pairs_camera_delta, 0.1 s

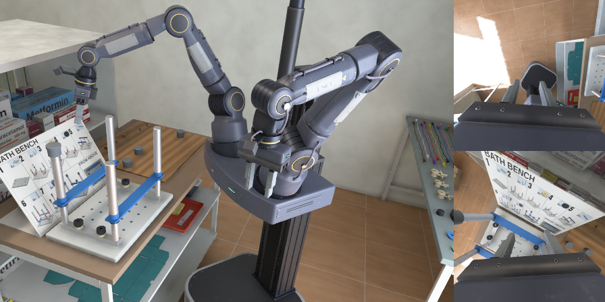R -520 -121 1286, -31 88 37, -25 -45 86, 62. L 76 87 866, -8 88 47, -83 -32 45, 42. Base. Camera 1618, 8 -88 -47

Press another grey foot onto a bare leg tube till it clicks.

R: position x=-3 y=+3 z=+59 rotation rx=-0.3 ry=+7.9 rz=+0.6 | L: position x=+0 y=+0 z=+0 rotation rx=-0.1 ry=+0.0 rz=+0.0 | base forward=+0 left=+0 turn_left=+0.0
